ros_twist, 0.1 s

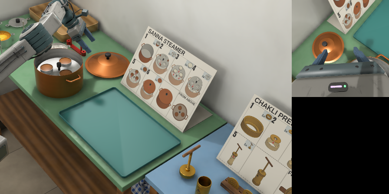R 754 -97 177, 26 -55 -79, -91 -42 -1, 86. Camera -628 -1066 1271, 70 33 -64, 49 -87 8

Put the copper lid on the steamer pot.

twist: {linear: {x: 0.213, y: -0.032, z: -0.060}, angular: {x: -0.04, y: -0.02, z: 0.68}}
gripper: {position: 0.086}
